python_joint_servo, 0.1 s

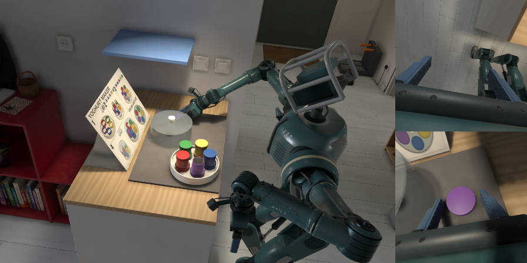R joints 97 72 -120 101 -138 30 -118, 569 -401 28, 75 1 -67, 0 -100 -1, 71. L joints 37 112 -25 129 112 -90 28, 273 396 177, 0 0 -100, 0 -100 0, 110. Torso joints 397. Base. Camera 369 1082 1065, 6 -80 -60, -99 -13 7
right.servo_j([1.694, 1.254, -2.097, 1.763, -2.409, 0.525, -2.056])
right.gripper.move(0.071)
left.servo_j([0.647, 1.952, -0.432, 2.258, 1.961, -1.566, 0.488])
left.gripper.move(0.110)
torso.move(0.397)
base.move(0.000, 0.000, 0.000)

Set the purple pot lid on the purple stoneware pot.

right.gripper.move(0.043)
